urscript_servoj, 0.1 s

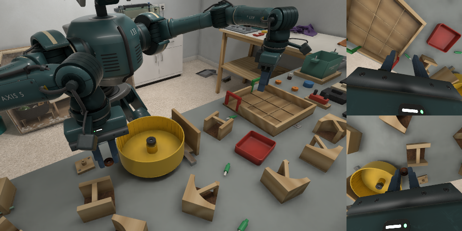R joints 99 61 -85 105 98 -101 67, 439 -296 136, 0 0 -100, -37 -93 0, 20. L joints 108 32 -102 63 -76 95 -143, 580 246 158, 0 0 -100, 12 -99 0, 46. Torso joints 259. Base. Camera 754 -413 477, -55 59 -59, 75 67 -2
servoj([1.7323, 1.0599, -1.4861, 1.8277, 1.7062, -1.7686, 1.1664]) # right
rq_move(208) # right
servoj([1.8835, 0.5601, -1.7722, 1.0985, -1.3229, 1.6640, -2.4993]) # left
rq_move(148) # left
set_torso([0.259])
set_base([0.000, 0.000, 0.0000])

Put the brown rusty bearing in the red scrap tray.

servoj([1.7324, 1.0668, -1.4849, 1.8320, 1.7067, -1.7664, 1.1643]) # right
rq_move(228) # right
servoj([1.8867, 0.5597, -1.7721, 1.1046, -1.3233, 1.6654, -2.4935]) # left
set_base([0.012, 0.013, 0.0187])
